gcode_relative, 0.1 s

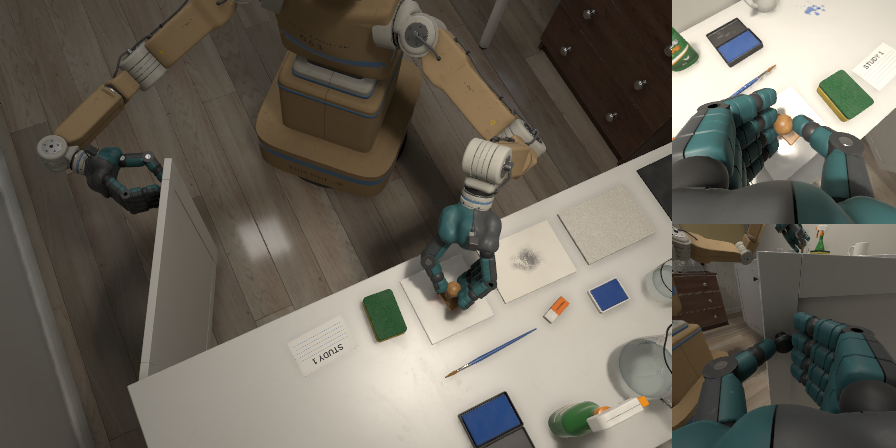R 672 -264 658, -6 99 -9, 100 7 1, 22, tips 0 -26 178, 43 22 182, 14 22 182, -14 22 182, -43 22 182. L 725 477 881, 69 13 -71, 14 -99 -5, 19, tips 0 25 179, 43 -20 183, 14 -20 183, -14 -20 183, -43 -20 183. Camera 1106 322 2057, -33 -9 -94, -34 94 3

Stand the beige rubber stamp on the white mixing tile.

T1 G91 G1 X0.0 Y0.0 Z0.0 A0.0 B0.0 C0.0 S7.7
T2 G91 G1 X0.4 Y0.1 Z-1.8 A0.0 B0.0 C0.0 S5.0
